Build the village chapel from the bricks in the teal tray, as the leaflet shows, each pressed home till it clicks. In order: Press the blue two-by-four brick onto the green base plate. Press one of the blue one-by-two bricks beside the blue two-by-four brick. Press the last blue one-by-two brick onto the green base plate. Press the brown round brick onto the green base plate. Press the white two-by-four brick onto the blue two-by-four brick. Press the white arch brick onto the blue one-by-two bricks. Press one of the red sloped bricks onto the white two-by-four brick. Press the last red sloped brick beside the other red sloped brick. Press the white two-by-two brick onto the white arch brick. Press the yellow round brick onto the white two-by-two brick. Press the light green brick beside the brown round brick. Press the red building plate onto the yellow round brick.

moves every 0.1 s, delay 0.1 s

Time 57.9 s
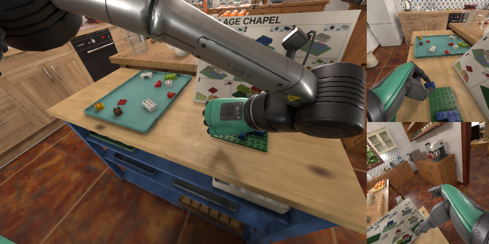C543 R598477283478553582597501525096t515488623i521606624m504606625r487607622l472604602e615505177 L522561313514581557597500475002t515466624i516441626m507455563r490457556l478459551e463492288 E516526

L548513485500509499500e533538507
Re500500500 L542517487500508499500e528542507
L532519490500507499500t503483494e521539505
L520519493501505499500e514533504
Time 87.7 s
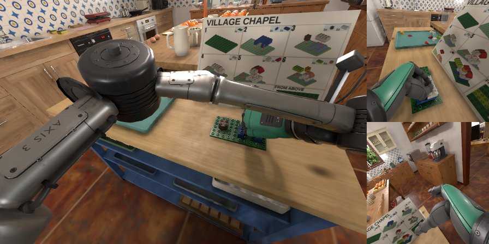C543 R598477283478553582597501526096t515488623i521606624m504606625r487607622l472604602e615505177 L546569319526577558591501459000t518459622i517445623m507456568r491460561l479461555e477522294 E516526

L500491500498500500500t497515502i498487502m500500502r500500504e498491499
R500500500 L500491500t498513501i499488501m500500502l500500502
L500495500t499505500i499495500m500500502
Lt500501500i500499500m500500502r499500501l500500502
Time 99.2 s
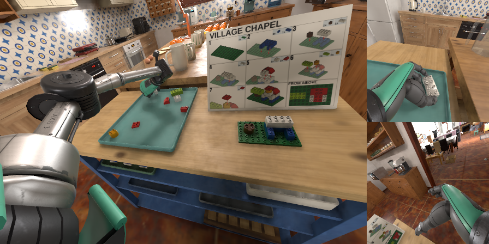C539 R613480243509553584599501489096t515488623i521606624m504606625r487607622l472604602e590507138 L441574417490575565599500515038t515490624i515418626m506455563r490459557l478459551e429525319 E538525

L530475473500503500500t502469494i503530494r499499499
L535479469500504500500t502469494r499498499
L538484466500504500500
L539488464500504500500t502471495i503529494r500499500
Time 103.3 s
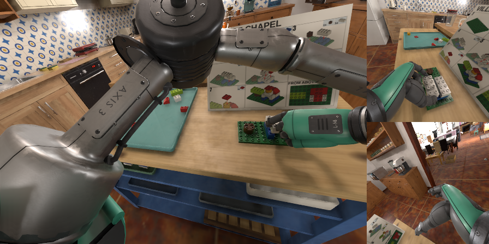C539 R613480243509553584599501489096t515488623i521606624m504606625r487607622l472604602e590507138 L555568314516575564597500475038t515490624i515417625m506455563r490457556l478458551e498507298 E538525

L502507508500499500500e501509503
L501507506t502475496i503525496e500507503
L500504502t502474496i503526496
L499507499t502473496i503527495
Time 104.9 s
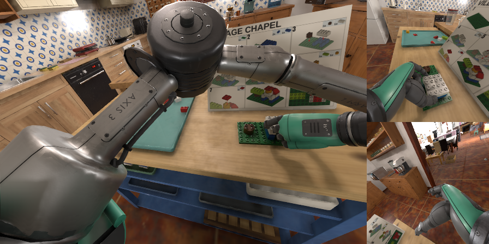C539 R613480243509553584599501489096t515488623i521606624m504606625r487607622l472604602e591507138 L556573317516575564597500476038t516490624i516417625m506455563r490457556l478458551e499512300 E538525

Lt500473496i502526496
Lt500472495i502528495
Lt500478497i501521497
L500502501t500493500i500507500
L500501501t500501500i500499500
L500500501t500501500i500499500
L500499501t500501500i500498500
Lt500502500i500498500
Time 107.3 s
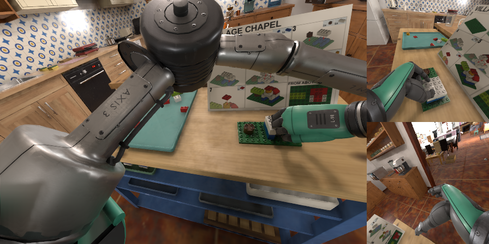C539 R613480243509553584599501489096t515488623i521606624m504606625r487607622l472604602e590507138 L556568317516575564597500476012t515473625i515435626m506457574r490460566l478461560e498509299 E538525

Lt500495499i500505499m500500499
Lt501485495i502513495m500500497r500500498l500500498
Lt500499500i499500500m500500501r500500501l500501500
L500500500i499493502m500500502r500500501l500500501
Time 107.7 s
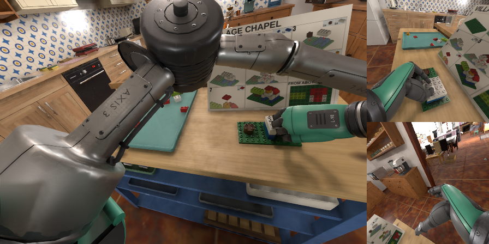C539 R613480243509553584599501489096t515488623i521606624m504606625r487607622l472604602e590507138 L556568317516575564597500476000t516465623i516444623m506457573r490460565l479461559e498509299 E538525

L500505500t499508503m500500502
L500510500
L500511500
L500511500e500510504
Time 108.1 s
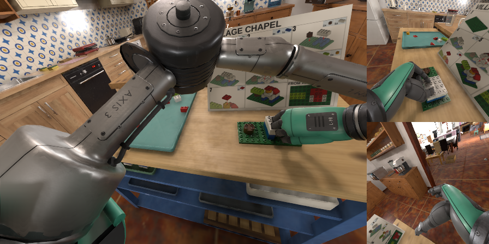C539 R613480243509553584599501489096t515488623i521606624m504606625r487607622l472604602e590507138 L556570317516575564597500476006t516469624i516438625m506456575r490460566l479461560e499510299 E538525

L500512500i499498500
L500514501t497501500
Lt496501500i498498501
Lt496499500i498497501
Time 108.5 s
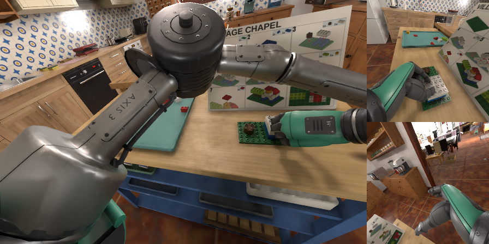C539 R613480243509553584599501489096t515488623i521606624m504606625r487607622l472604602e591507139 L556571317516574565597500476006t518469624i517439624m506456575r490460566l479461560e499512300 E538525

Lt497492498i499503499m500500498r500500499l500500499
Lt498485496i501510497m500500497r500500497l500500497
L501512501t498484495i501512496r500500498l501500498
L501506501t497490497i500508498
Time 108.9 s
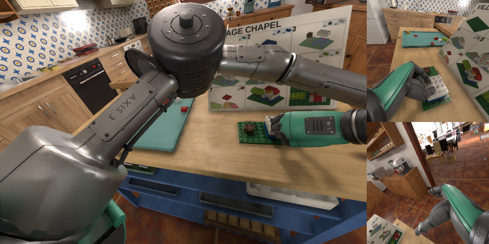C539 R613480243509553584599501489096t515488623i521606624m504606625r487607622l472604602e591507139 L556571317516574565597500476002t520467624i517441624m506456572r490460564l478461558e499512300 E538525

L501499502t496500499i499498500m500500501r500500501l500500501
L501492502t496510501i498490502m500500502r500500502l500500502e499491497
L500488502t497512502i498489502m500500502e498487496
L499489499e498492498
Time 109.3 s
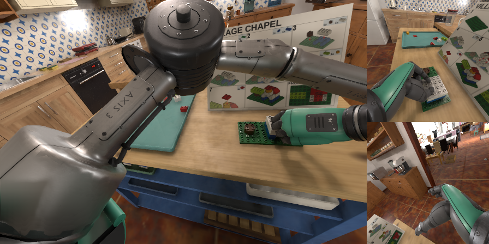C539 R613480243509553584599501489096t515488623i521606624m504606625r487607622l472604602e590507138 L556569317516575564597500476007t516469624i516437625m506457573r490460565l479461559e498511299 E538525

Lm500500501
Lt500501500
hold
L500500500
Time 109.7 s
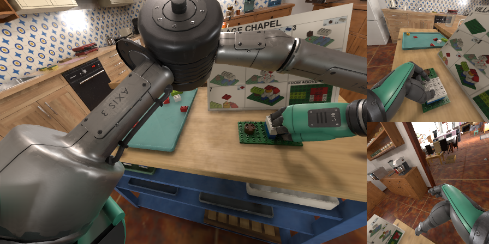C539 R613480243509553584599501489096t515488623i521606624m504606625r487607622l472604602e590507138 L556567316516575564597500476015t515475625i515432625m506456574r490460566l479461559e498509299 E538525

L499497500
L498493502e498491497
L493486505e492480496
L486481509t500502500i500498500e485476499
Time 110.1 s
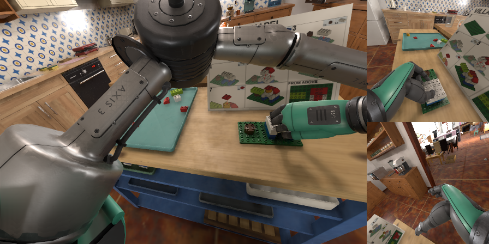C539 R613480243509553584599501489096t515488623i521606624m504606625r487607622l472604602e590507138 L555566317516575564597500476015t515475624i515432625m506456574r490460566l479461559e497507298 E538525

L475480516499501500500e475477507
L467483522t500502500i500498500
L460487527t500503500i500497500
L457493529500500501500e459481510
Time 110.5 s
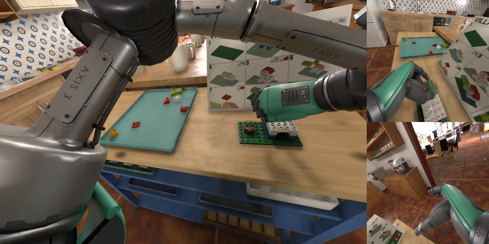C539 R613480243509553584599501489096t515488623i521606624m504606625r487607622l472604602e590507138 L544558325517576563597500475018t515477624i515430625m506456574r490460566l479461559e487497301 E538525

L456497529499500501500t500504500i500496500e460482506
L456499529t500502500i500498500
L455501529t500504500i500496500
L455503530t500502500i500498500
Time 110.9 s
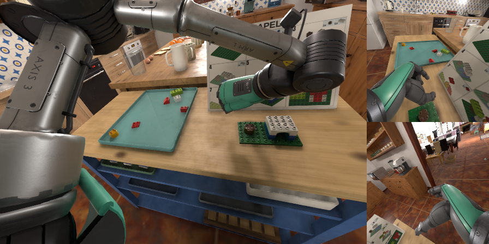C539 R613480243509553584599501489096t515488623i521606624m504606625r487607622l472604602e590507138 L525557338517576562597500474023t515480624i515426625m506456574r490460566l479461559e468491306 E538525

L455505530499500501500t500502500i500498500
L456506529499501501500e452515511
L456508528t500501500e450524512
L456511528e449533511
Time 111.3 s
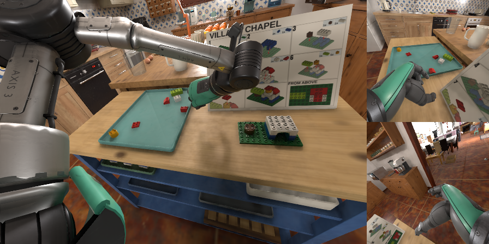C539 R613480243509553584599501489096t515488623i521606624m504606625r487607622l472604602e590507138 L505559351517577561596500473027t515482624i515423625m506456574r490460566l479461559e447494311 E538525

L458513528500500500500e454536507
L462516525e459536503
L470515520e468526499
L478514514e478519498
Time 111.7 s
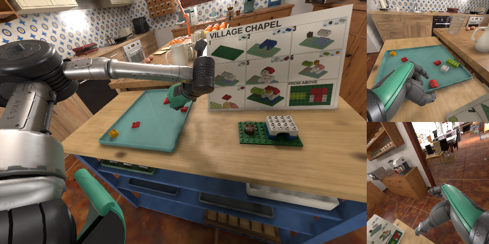C539 R613480243509553584599501489096t515488623i521606624m504606625r487607622l472604602e591507138 L488565362517578560596500473027t515483624i515423625m506456574r490460566l479461559e427509314 E538525

L487509508e488513499
L494506503e493509500
L498502501e499506501
hold
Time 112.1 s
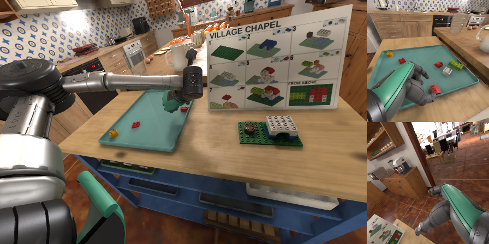C539 R613480243509553584599501489096t515488623i521606624m504606625r487607622l472604602e590507138 L483569365517577561596500473027t515483624i515423625m506456574r490460566l479461559e420516313 E538525

L500500500
hold
hold
hold
L501503504500499500500
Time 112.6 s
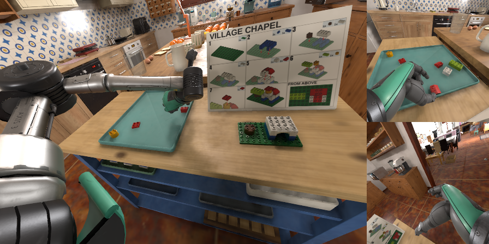C539 R613480243509553584599501489096t515488623i521606624m504606625r487607622l472604602e591507138 L483570365517577561596500473027t515483624i515423625m506456574r490460566l479461559e420517314 E538525

L503508509499498500500
L504513511499497500500
L503515510500497500500
L499513506500498500500
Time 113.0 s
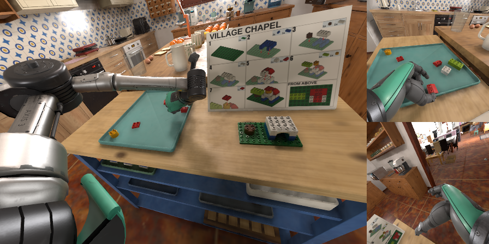C539 R613480243509553584599501489096t515488623i521606624m504606625r487607622l472604602e590507138 L485574369515578561597500476027t515483624i515423625m506456574r490460566l479461559e423517315 E538525

L495508503500499500500
L492504502
L490502502
L491502501
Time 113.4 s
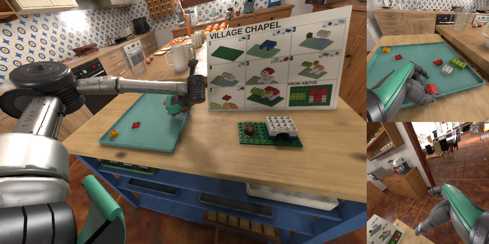C539 R613480243509553584599501489096t515488623i521606624m504606625r487607622l472604602e591507138 L482577371514578561597500478028t515483624i515423625m506456574r490460566l479461559e424518316 E538525

L494504501t500497500i500503500
L497504501
L499504500t500490499i500509499m500500498r500500498l500500499
Lt500498500i500502500m499500500r500501500l500501500
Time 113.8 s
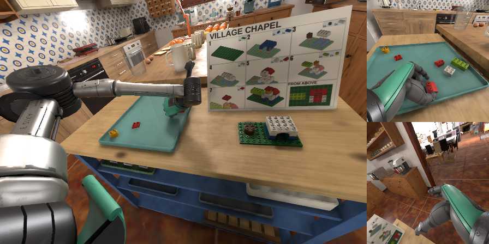C539 R613480243509553584599501489096t515488623i521606624m504606625r487607622l472604602e591507138 L480579371514578561597500478024t515481624i515426625m506456574r490460566l479461559e421519315 E538525

Lt500495499i500505499m500500499r500501500l501500500
Lt500489498i501512498m500500497r500499498l500499498
Lt500497500i500503500m500500501r500499501l500500501
Lt500498500i500501500m500500502r500500501l500500501
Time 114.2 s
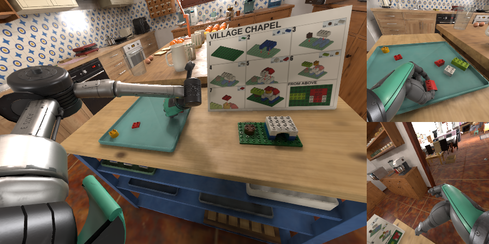C539 R613480243509553584599501489096t515488623i521606624m504606625r487607622l472604602e591507138 L480579371514578561597500478015t515475624i515432625m506457572r490460564l479460558e422520315 E538525

Lt501489497i501510497m500500499r500500499l500500499
Lt502480494i503520494m500500497r500500497l501500497
Lt502479493i503521493m500500497r500500497l501500497
Lt502478493i503522493m500500497r500500497l501499497
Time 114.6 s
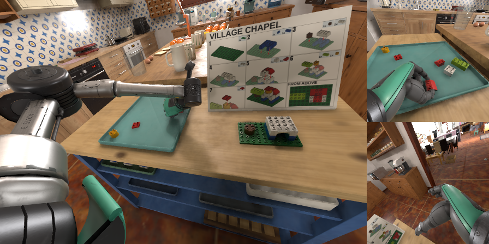C539 R613480243509553584599501489096t515488623i521606624m504606625r487607622l472604602e591507138 L480579371514578561597500478013t515473624i516432625m506457571r490460563l479461557e421520315 E538525

Lm500500497r500500497
Lm500500497r500500497l500500498
Lm500500497r500500497l500500498
hold
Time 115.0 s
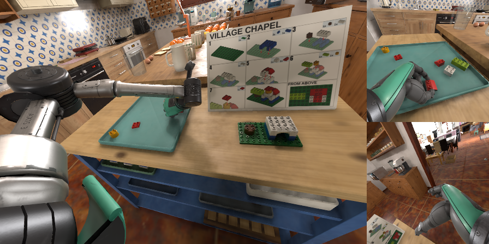C539 R613480243509553584599501489096t515488623i521606624m504606625r487607622l472604602e591507138 L480579371514578561597500478013t515473624i516432625m506457567r490460560l479460554e421520315 E538525

Lm500500497r500499498l500499498
L500496500500501500500
L501491499500502500500
L504483497500505500500m500499499r499499499l500499499
L508476495500509500500
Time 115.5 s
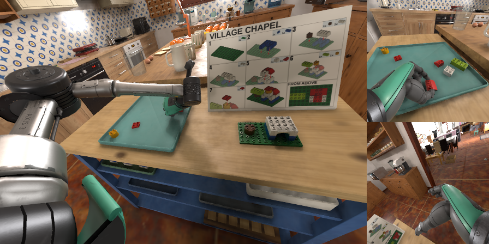C539 R613480243509553584599501489096t515488623i521606624m504606625r487607622l472604602e591507138 L480577371515578561597500476013t515473624i516432625m506457564r490459557l479459552e421519314 E538525

L515472491500514500500
L522472487500517500500m500499499r500499499
L527475484500518500500
L531480482500519500500
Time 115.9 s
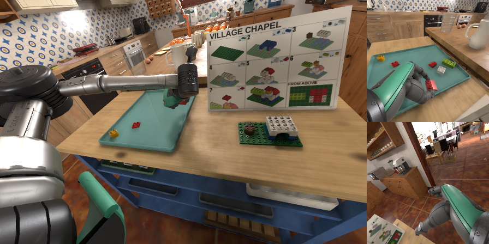C539 R613480243509553584599501489096t515488623i521606624m504606625r487607622l472604602e591507138 L487566367526578557591500458014t515473624i516432625m506455563r490458557l478458551e417518312 E538525

L533484481500519500500e502500501
L535486481500519500500
L535489480500519500500
L536490480500519499500
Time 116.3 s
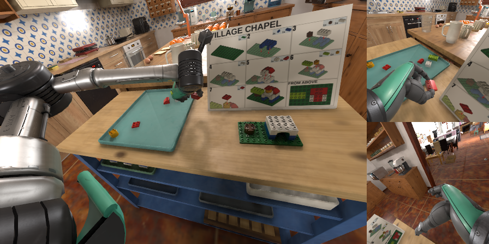C539 R613480243509553584599501489096t515488623i521606624m504606625r487607622l472604602e590507138 L502558358541578547576500434014t515473624i516432625m506455562r490458556l478458551e418516312 E538525

L536493479500519499500
L537494479500519500500
L537495480500520500500e512491502
L537497480500520499500
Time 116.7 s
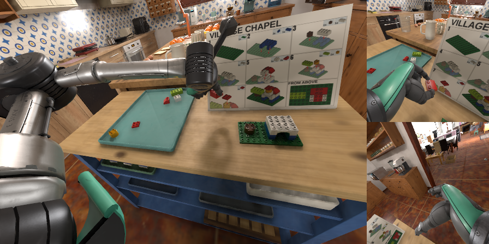C539 R613480243509553584599501489096t515488623i521606624m504606625r487607622l472604602e590507138 L518555349552578534554501416014t515473624i516432625m506455562r490458556l478458551e423513314 E538525

L537498479500519499500
L537500480499519500500
L537501480499519500500
L537503480500519499500t503478494e516497504
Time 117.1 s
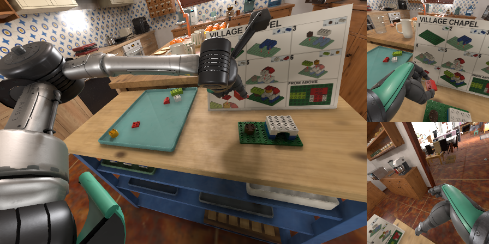C539 R613480243509553584599501489096t515488623i521606624m504606625r487607622l472604602e590507138 L535554339560578518528500404014t515473624i516433625m506455562r490458556l478458551e429511315 E538525

L537505481500519499500e518498504
L535509482500519500500e518499504
L532514483500518500500
L527517486500516499500
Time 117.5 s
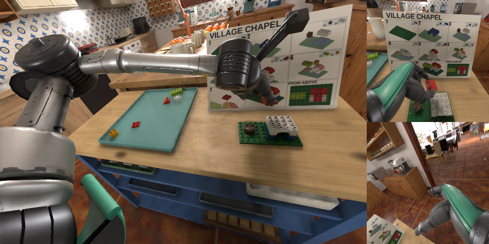C539 R613480243509553584599501489096t515488623i521606624m504606625r487607622l472604602e590507138 L551557330562578500500500400014t516473624i516432625m506455562r490458556l478458551e437510317 E538525

L518518491499512499500
L510516495499508499500
L504510498
L501505500500501500500
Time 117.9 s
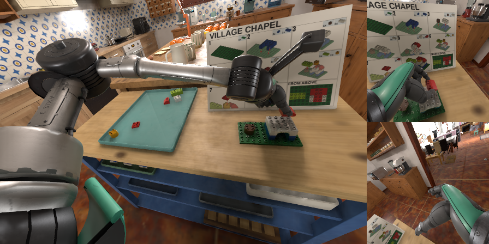C539 R613480243509553584599501489096t515488623i521606624m504606625r487607622l472604602e590507138 L560564325561578488481500402014t516473624i516432625m506455562r490458556l478458551e442513319 E538525

L500502500
hold
hold
hold
hold
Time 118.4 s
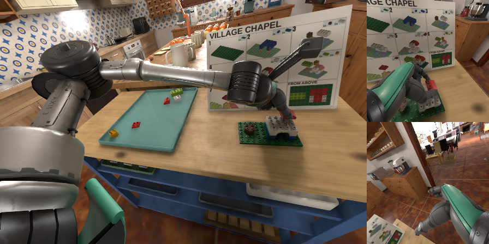C539 R613480243509553584599501489096t515488623i521606624m504606625r487607622l472604602e590507138 L560566325561578487480500402014t516473624i516432625m506455562r490458556l478458551e443513319 E538525

L500502500
L500505500
L500506500
L500505499
L500504499
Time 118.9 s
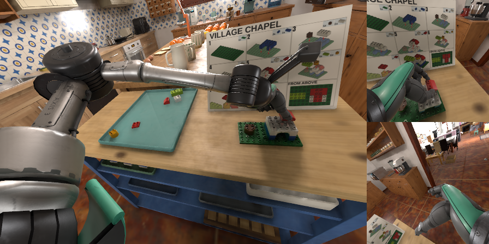C539 R613480243509553584599501489096t515488623i521606624m504606625r487607622l472604602e590507138 L560568325561578487480500402014t516473624i516432625m506455562r490458556l478458551e443514319 E538525

L499503499
hold
L499502501
hold
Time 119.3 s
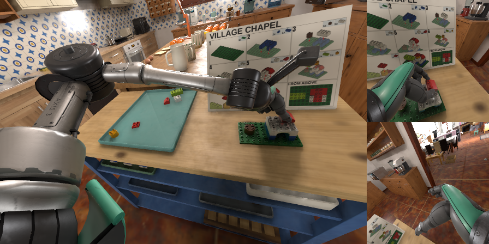C539 R613480243509553584599501489096t515488623i521606624m504606625r487607622l472604602e591507138 L560569325561578487480500402014t516473624i516432625m506455562r490458556l478458551e443515320 E538525

L501502502
L501502501
L501503499
L500505499
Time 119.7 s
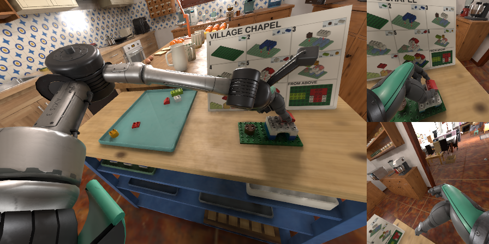C539 R613480243509553584599501489096t515488623i521606624m504606625r487607622l472604602e591507138 L561569325561578487480500402014t517473624i516433625m506455562r490458556l478458551e443515320 E538525

L499508499
L499511499
L500512499
L500512499
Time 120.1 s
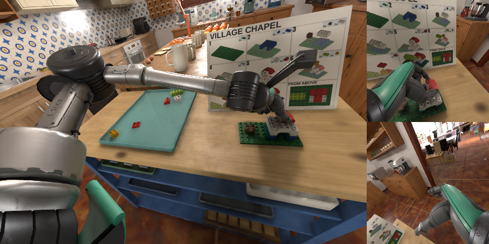C539 R613480243509553584599501489096t515488623i521606624m504606625r487607622l472604602e591507138 L560570325562578488480501402014t518473624i517432625m506455562r490458556l478458551e444516320 E538525

hold
L500511500
hold
hold
L500508499e503498500
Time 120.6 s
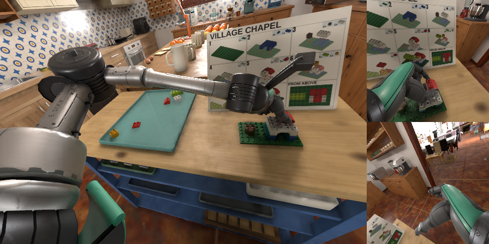C539 R613480243509553584599501489096t515488623i521606624m504606625r487607622l472604602e591507139 L561570325562577488479501402014t519473624i517432625m506455562r490458556l478458551e444516320 E538525

L500506499t499484495i501517495e504496499
L501504499t500494499i500506499
L500503499t500501500i500499500
Lt501501500
